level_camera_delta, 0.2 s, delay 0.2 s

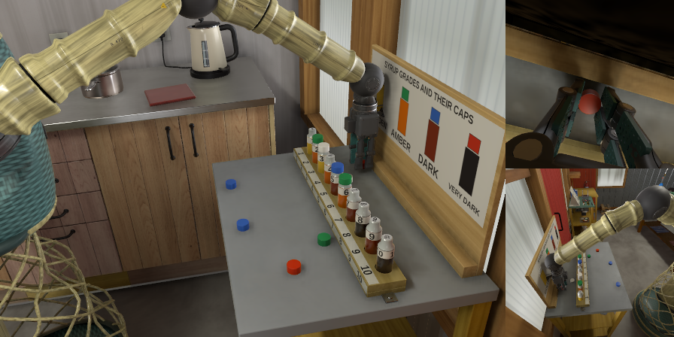R 264 604 1101, -1 100 0, 16 0 -99, 26. Base. Camera 1497, -3 49 87, 100 7 0

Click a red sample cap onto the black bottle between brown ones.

R490434450500500500474 B500500500
